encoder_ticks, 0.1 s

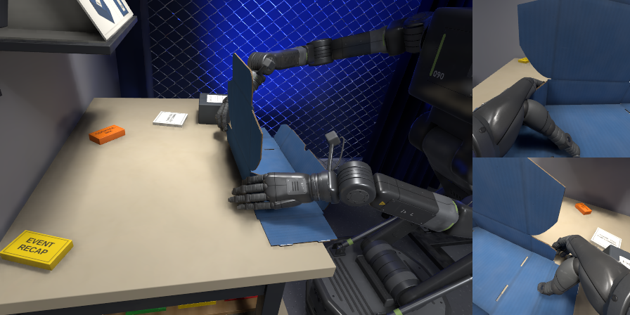R joints 63 46 -66 82 77 -46 32, 590 -187 849, -9 46 -88, 99 12 -4, 75, tips 15 2 124, 21 92 125, 4 92 125, -13 93 122, -27 90 109. L joints 21 12 -15 91 31 -37 34, 595 95 816, 35 -67 -65, -94 -23 -27, 96, tips 31 33 112, 23 -80 125, 4 -106 125, -14 -121 117, -32 -112 97. Torso joints 269. Base. Camera 781 647 1234, -19 -84 -50, -98 18 8
2770,2574,1295,2986,2926,1528,2415,75,15,2,124,21,92,125,4,92,125,-13,93,122,-27,90,109,2285,2189,1874,3088,2405,1625,2435,96,31,33,112,23,-80,125,4,-106,125,-14,-121,117,-32,-112,97,269,0,0,2048

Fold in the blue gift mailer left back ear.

2762,2583,1273,3049,2838,1515,2532,76,15,1,124,21,92,125,4,93,125,-13,92,122,-28,94,107,2278,2190,1868,3078,2402,1650,2420,95,13,25,117,23,-81,126,4,-106,125,-14,-121,117,-32,-112,97,268,0,0,2048
